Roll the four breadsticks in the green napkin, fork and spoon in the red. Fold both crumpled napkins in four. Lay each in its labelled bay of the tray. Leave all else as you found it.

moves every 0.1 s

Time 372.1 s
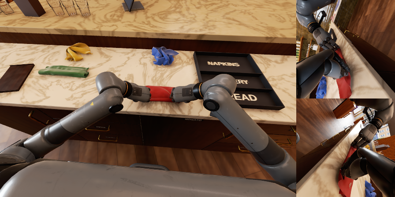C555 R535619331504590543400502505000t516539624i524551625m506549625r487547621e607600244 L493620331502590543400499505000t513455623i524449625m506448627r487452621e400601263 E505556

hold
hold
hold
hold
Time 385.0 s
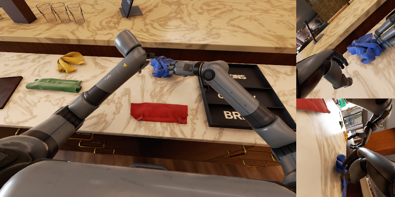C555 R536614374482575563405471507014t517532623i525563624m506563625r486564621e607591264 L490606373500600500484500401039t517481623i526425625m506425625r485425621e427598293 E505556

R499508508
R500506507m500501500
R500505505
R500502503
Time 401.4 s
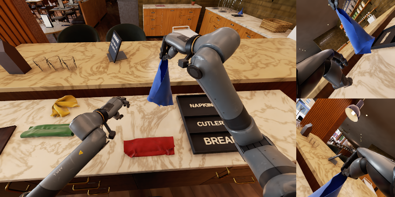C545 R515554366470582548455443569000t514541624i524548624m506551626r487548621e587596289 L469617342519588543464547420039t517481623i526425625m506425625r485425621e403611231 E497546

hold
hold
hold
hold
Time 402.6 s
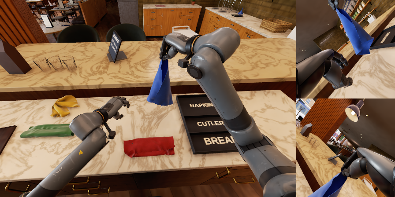C545 R515554366470582548455443569000t514541624i524548624m506551626r487548621e587596289 L469617342519588543464547420039t517481623i526425625m506425625r485425621e403611231 E497546

hold
hold
hold
hold
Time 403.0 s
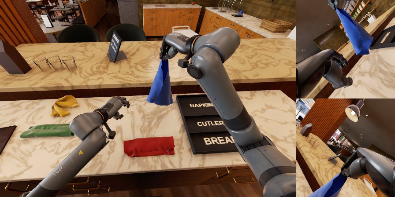C545 R515554366470582548455443569000t514541624i524548624m506551626r487548621e587596289 L469617342519588543464547420039t517481623i526425625m506425625r485425621e403611231 E497546

hold
hold
hold
L500500500500500499500m500501500r500501500
L501500500500500497500t500495500i500505500m500505500r500505500
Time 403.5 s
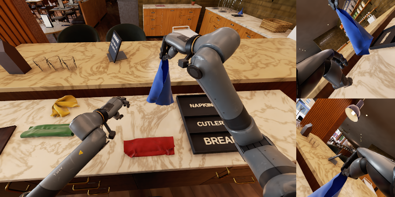C545 R515554366470582548455443569000t514541624i524548624m506551626r487548621e587596289 L469617342520588543464548420039t517481623i526425625m506425625r485425621e403611230 E497546

L503499500499499495500
L504499501499498493500i500505500m500505500r500505500
L506499502498498490500t501500500i500501500m500501500r500503500
L507499502498497488500t501494499i500504499m500502499
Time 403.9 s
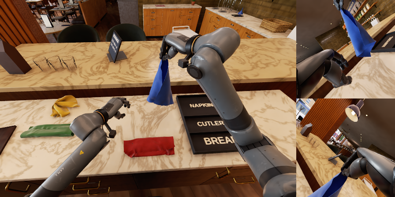C545 R515554366470582548455443569000t514541624i524548624m506551626r487548621e587596289 L471616343528586542471550418030t517477623i526430625m506431625r485431621e405613229 E497546

L507499502497497487500t500499500i500502500m500501500
L507499501497497487500t500498500i500502500
L507499501498497487500t500492498i500505499m500503499
L507499502498497487500t500499500i500501500m500501500
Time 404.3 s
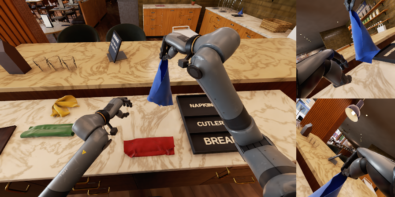C545 R515554366470582548455443569000t514541624i524548624m506550626r487548621e587596289 L474616343543581541485551415023t517473623i525434624m506432624r485431621e411616227 E497546

L508498502497497486500t500502500i500498500
L508499502497497486500m500499501
L508500502498497487500t500503501
L508500501498496487500
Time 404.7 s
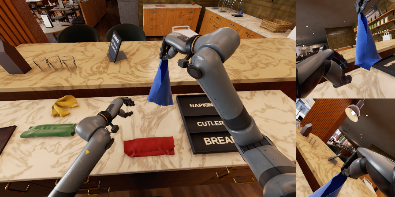C545 R515554366470582548455443569000t514541624i524548624m506550626r487548621e587596289 L478615345557572540499549413026t517475623i525432624m506432625r485431621e418619225 E497546

L508499501497496487500
L507499501497497487500
L508499502498497487500
R500500500 L508500502497497487500
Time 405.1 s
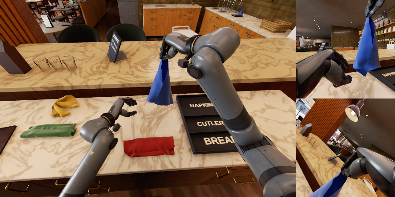C545 R515554366470582548455443569000t514541624i524548624m506550626r487548621e587596289 L482614345568561541513545412027t517475624i525432624m506432625r485431621e426621222 E497546

L508500501497497487500
L508500501498497487500
L508499501498497486500e512502496
L508499501497497487500e508501498
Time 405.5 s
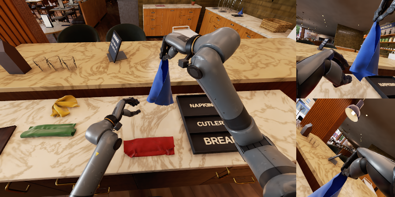C545 R515554366470582548455443569000t514541624i524548624m506550626r487548621e587596289 L485614346576550542524539411027t517475624i525432624m506432625r485431621e433623220 E497546

L508500502497497487500e509501498
L508500502497497487500e511501497
L509500501497497487500e515501496
L509500501498496487500e520501494
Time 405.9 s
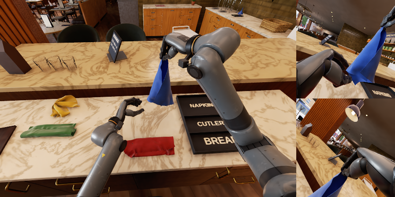C545 R515554366470582548455443569000t514541624i524548624m506550626r487548621e587596289 L490613347583534544536527411027t517475624i525432624m506432625r485431621e438623219 E497546

L509499501498496487500e523501494
L509500501497497486500e523500494
L509500501497497486500
L508500502498497487500
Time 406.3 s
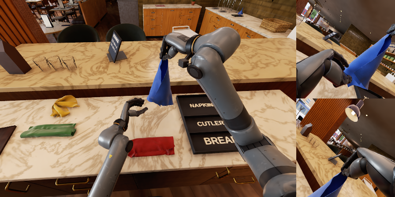C545 R515554366470582548455443569000t514541624i524548624m506550626r487548621e587596289 L494612348586518548545516412027t517475624i525432624m506432625r485431621e448623217 E497546

L508500501498497487500
L508499501497497488500e516498497
L508500501497497489500e513498498
L507500501498498491500e510498499
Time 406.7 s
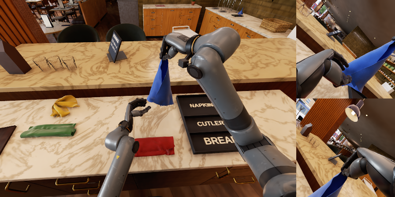C545 R515554366470582548455443569000t514541624i524548624m506550626r487548621e587596289 L497611349586504551551504414027t517475624i525432624m506432625r485431621e455622216 E497546

L504500500499499494500e508498499
L502500500500499497500e504499499
hold
hold
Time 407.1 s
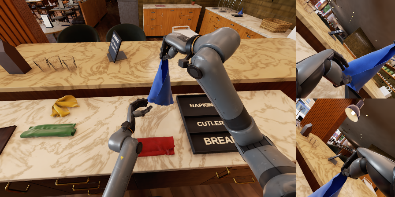C545 R515554366470582548455443569000t514541624i524548624m506550626r487548621e587596289 L498611349585499552552500415027t517475624i525432624m506432625r485431621e457622215 E497546

hold
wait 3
L502500501500501500500
L504500502500502500500
L507500504500503500500
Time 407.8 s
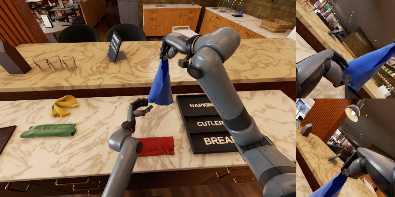C545 R515554366470582548455443569000t514541624i524548624m506550626r487548621e587596289 L499611349586499551551501414027t517475624i525432624m506432625r485431621e456622217 E497546

L510499505500504500500e489504512
L512499504500504500500e491503512
L513500503500503500500e497502509
L513500503e504500506
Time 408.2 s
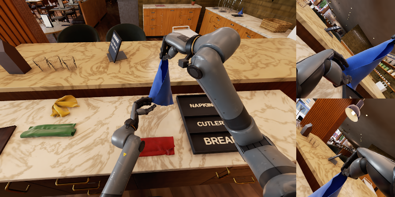C545 R515554366470582548455443569000t514541624i524548624m506550626r487548621e587596289 L504611351589499546546501411027t517475624i525432624m506432625r485431621e453623221 E497546

L514499502e509499504
L514499501e510499503
L512500501
L509500501
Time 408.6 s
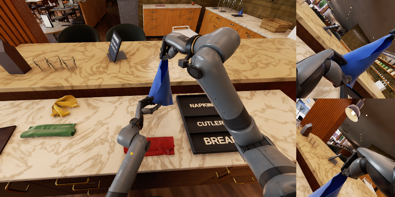C545 R515554366470582548455443569000t514541624i524548624m506550626r487548621e587596289 L510611352589499546546501411027t517475624i525432624m506432625r485431621e457623223 E497546

L506500500
hold
hold
L500499500
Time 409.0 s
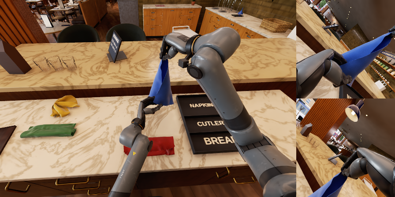C545 R515554366470582548455443569000t514541624i524548624m506550626r487548621e587596289 L512611352589499546546501411027t517475624i525432624m506432625r485431621e459622223 E497546

hold
hold
hold
hold
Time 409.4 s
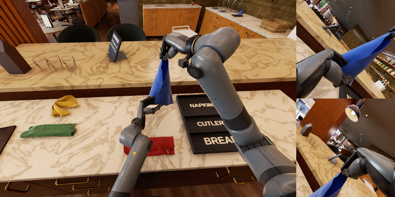C545 R515554366470582548455443569000t514541624i524548624m506550626r487548621e587596289 L512611352589499546546501411027t517475624i525432624m506432625r485431621e459622223 E497546

hold
hold
hold
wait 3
Lt500495500i500502500m500504500r500504500
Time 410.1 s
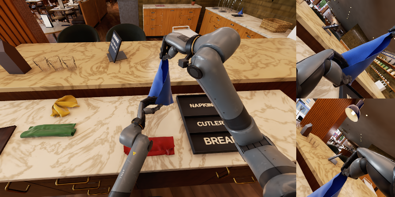C545 R515554366470582548455443569000t514541624i524548624m506550626r487548621e587596289 L512611352589499546546501411027t517475624i525432624m506432625r485431621e459622223 E497546

Lt500494500i500504500m500505500r500505500
Lm500505500r500505500e495501502
Lt500495500i500504501m500506500r500505500
Lt500496500i500504500m500505500r500505500
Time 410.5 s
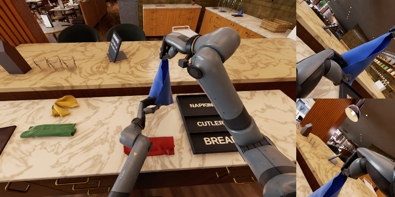C545 R515554366470582548455443569000t514541624i524548624m506550626r487548621e587596289 L512611352589499546546501411017t517470624i525435624m506437625r486436621e457623223 E497546

Lt500496500i500505500m500506500r500505500
Lt500496500i499506500m500506500r500505500
Lt500495500m500506500r500505500
Lt500495500i499505500m500506500r500506500
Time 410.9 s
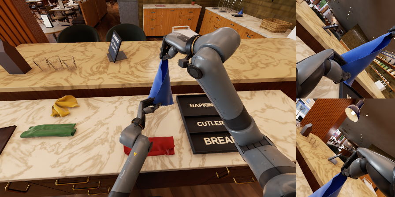C545 R515554366470582548455443569000t514541624i524548624m506550626r487548621e587596289 L512611352589499546546501411004t517464624i524442625m506445625r487443621e457623223 E497546

Lt500495500i499506500r501506500
Lt500495500i499506500m500506500r501506500
Lt500495499i499507499r500505500
Lt500493499i499507498m500504499
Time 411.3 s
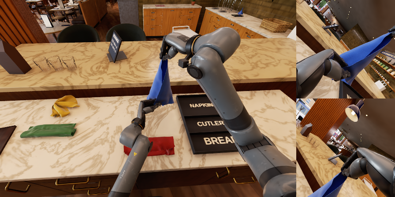C545 R515554366470582548455443569000t514541624i524548624m506550626r487548621e587596289 L512611352589499546546501411000t517461625i524447626m506450626r487450621e457623223 E497546

Lt500490497m500505498
Lt502479492i499512495m500508495
Lt504469486i498519492m500511494
Lt504468485m500511493
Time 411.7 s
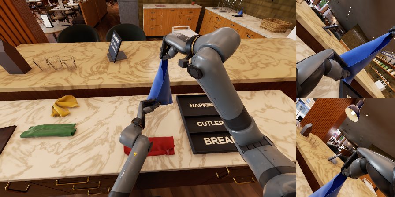C545 R515554366470582548455443569000t514541624i524548624m506550626r487548621e587596289 L512611352589499546546501411000t517460624i524448625m506450626r487452621e457623223 E497546

Lm500511494
hold
hold
L500499500
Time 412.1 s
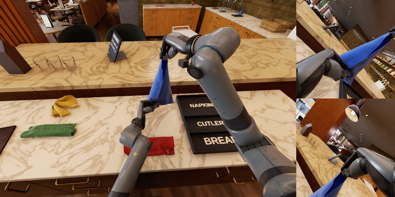C545 R515554366470582548455443569000t514541624i524548624m506550626r487548621e587596289 L512611352589499546546501411000t517460624i524448625m506450626r487452621e457623223 E497546

Le495501502
hold
hold
L500499500
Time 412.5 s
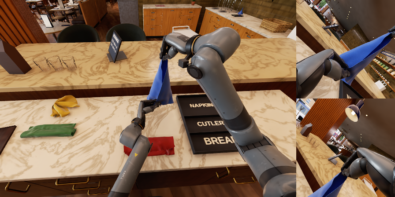C545 R515554366470582548455443569000t514541624i524548624m506550626r487548621e587596289 L512611352589499546546500411000t517460624i524448625m506450626r487452621e456623224 E497546

hold
L500499500
L500499500e495501502
hold
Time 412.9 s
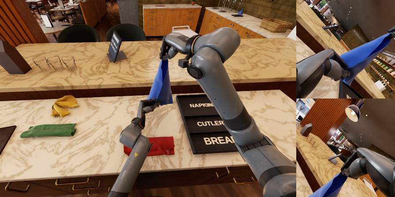C545 R515554366470582548455443569000t514541624i524548624m506550626r487548621e587596289 L511610352589499546546501411000t517460624i524448625m506450626r487452621e455623224 E497546

hold
L500499499
hold
hold
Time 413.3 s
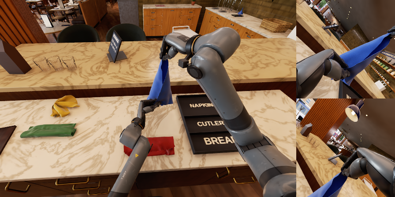C545 R515554366470582548455443569000t514541624i524548624m506550626r487548621e587596289 L512610352589499546546501411000t517460624i524448625m506450626r487452621e455623224 E497546

L500500500
hold
hold
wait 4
Re506496500
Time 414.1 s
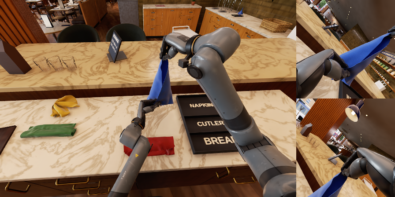C545 R515554366470582548455443569000t514541624i524548624m506550626r487548621e587596289 L512610352589499546546501411000t517460624i524448625m506450626r487452621e455623224 E497546

Re520485499
Re531475497
Re534470496
Re532468495
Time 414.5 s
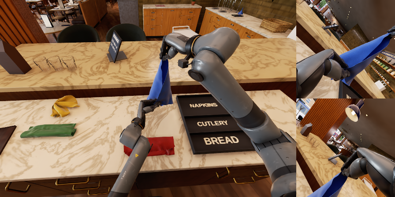C545 R515554366470582548455443569000t514541624i524548624m506550626r487548621e598587288 L512610352589499546546501411000t517460624i524448625m506450626r487452621e455623224 E497546

Re529466494
R499500500e526465493
R499501500e523464493
Re521464492
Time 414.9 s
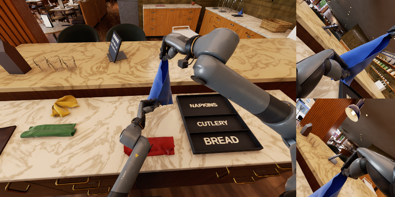C545 R514554366470582548455443569000t514541624i524548624m506550626r487548621e609571286 L512610352589499546546501411000t517460624i524448625m506450626r487452621e455623224 E497546

Re516463493
Re514465492
Re510467493
R500500500e507469494
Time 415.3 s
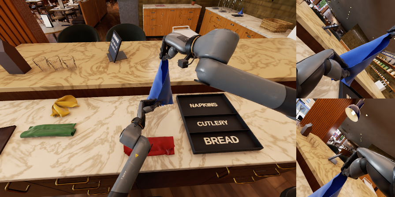C545 R514554366470582548455443569000t514541624i524548624m506551626r487548621e615556283 L512610352589499546546501411000t517460624i524448625m506450626r487452621e455623224 E497546

Re506470493
R501500500499501502500e505479494
R502500500499503504500 L499499499499500501500
R502500499500506507500 L497499498499500502500
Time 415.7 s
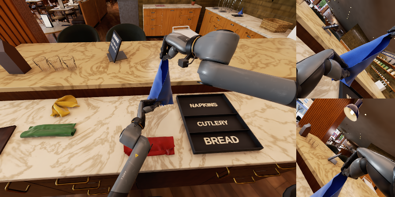C545 R515554366468582548458443570000t514541624i524548624m506550626r487548621e617548280 L511610352589500546546500411000t517460624i524448625m506450626r487452621e455623224 E497546

R502501499499509510500 L496499498500501502500e487501502
R502501499499511512500 L495498498500501503500e484501503
R501501500499512513500 L494498497499500504500e485501502
R502501500499513514500 L494498497499500504500e487501501
